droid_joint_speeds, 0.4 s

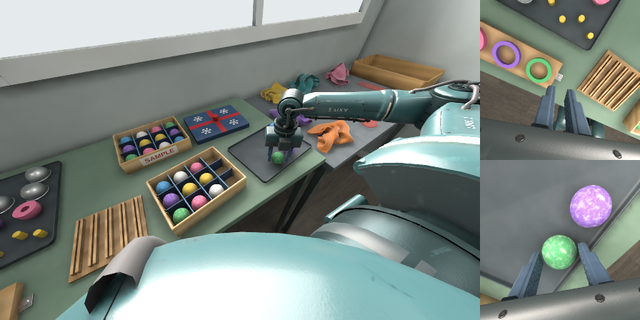R joints 82 77 -94 117 -97 81 -106, 373 -352 32, -1 -1 -100, -56 -83 1, 51. L joints 126 78 -106 112 -76 105 -126, 370 379 224, 0 0 -100, 33 -94 0, 15. Torso joints 410. Base. Head -29 48. Camera 98 -39 456, 58 -33 -74, -49 -87 0

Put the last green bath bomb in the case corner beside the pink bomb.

[0.02, 0.01, 0.01, 0.01, 0.02, 0.03, 0.00, 0.63, 0.00, 0.00, 0.00, 0.00, 0.00, 0.00, 0.00, 0.87, 0.000, 0.000, 0.000, 0.000, 0.00, 0.00]
